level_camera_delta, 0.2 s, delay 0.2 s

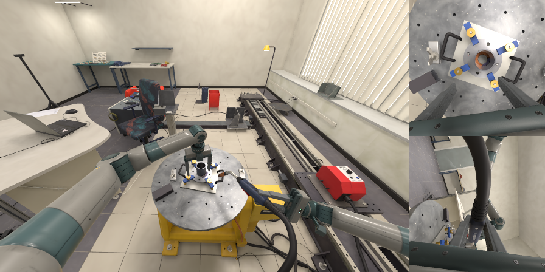R 222 526 304, -97 -16 17, 20 -93 32, 34. L -34 619 518, 0 100 0, 96 0 28, 111. Base. Head 0 35. Camera 751, 0 58 81, 100 0 0

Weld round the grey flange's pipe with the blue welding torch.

R500498500499500502490 L500538500 B500500500
